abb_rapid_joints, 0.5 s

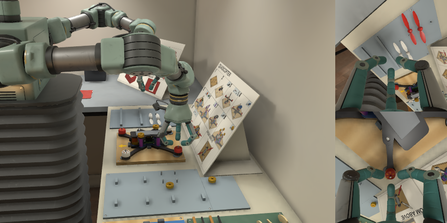R joints 99 16 -119 87 -100 76 -154, 532 -73 46, 0 0 -100, 95 32 0, 31, tips 0 -24 132, 20 12 132, -20 12 132. L joints 105 57 -108 113 -115 98 22, 448 304 131, 0 0 -100, 100 -5 0, 25, tips 0 21 147, 18 -10 147, -18 -10 146. Torso joints 362. Base. Camera 364 -1097 572, 12 92 -37, 99 -12 2
T_ROB_R: MoveAbsJ [98.8,16.1,-119.0,86.7,-100.5,75.6,-153.7], vmax, fine, tool0;
T_ROB_R: g_MoveTo 31.2;
T_ROB_R: Set_thumb [0.0,-24.2,132.0];
T_ROB_R: Set_index [20.3,11.7,131.7];
T_ROB_R: Set_middle [-20.1,11.5,131.6];
T_ROB_L: MoveAbsJ [104.8,57.3,-108.3,113.2,-115.2,97.8,21.8], vmax, fine, tool0;
T_ROB_L: g_MoveTo 25.4;
T_ROB_L: Set_thumb [0.0,20.8,146.8];
T_ROB_L: Set_index [17.8,-10.4,146.7];
T_ROB_L: Set_middle [-17.8,-10.4,146.3];
Set_torso [362.0];
Set_base [0.0,0.0,0.0];

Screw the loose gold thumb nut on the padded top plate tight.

T_ROB_R: MoveAbsJ [102.4,7.0,-115.5,92.3,-99.9,78.0,-151.6], vmax, fine, tool0;
T_ROB_R: g_MoveTo 30.6;
T_ROB_R: Set_thumb [0.0,-23.7,132.9];
T_ROB_R: Set_index [20.0,11.9,132.4];
T_ROB_R: Set_middle [-19.8,11.7,132.3];
T_ROB_L: g_MoveTo 25.6;
T_ROB_L: Set_thumb [0.0,20.5,146.6];
T_ROB_L: Set_index [18.3,-10.0,146.0];
T_ROB_L: Set_middle [-18.0,-10.3,146.2];
Set_base [0.1,0.0,0.0];
